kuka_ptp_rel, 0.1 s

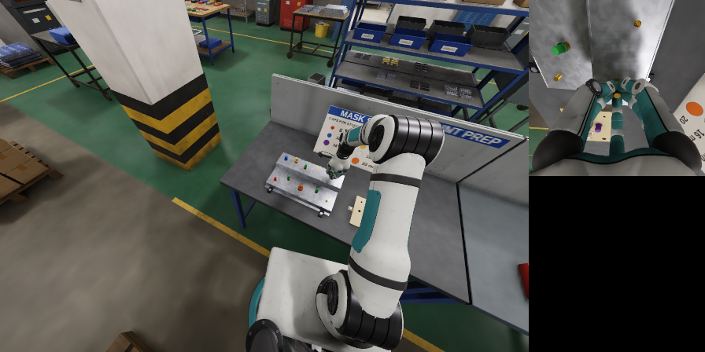R joints 1 46 89 -2 46 64, 651 -22 103, -2 -3 -100, 44 -90 2, 8, tips 0 -11 147, 11 -3 147, 7 10 148, -7 10 148, -11 -4 147. Torso joints 789. Base. Camera 15 204 866, 57 14 -81, 24 -97 0

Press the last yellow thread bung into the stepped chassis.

PTP_REL {A1 0.04, A2 -0.08, A3 -0.06, A4 0.01, A5 0.14, A6 -0.05}
GRIP(8.8)
SET_index({index_x 1.0, index_y 0.0, index_z 0.0})
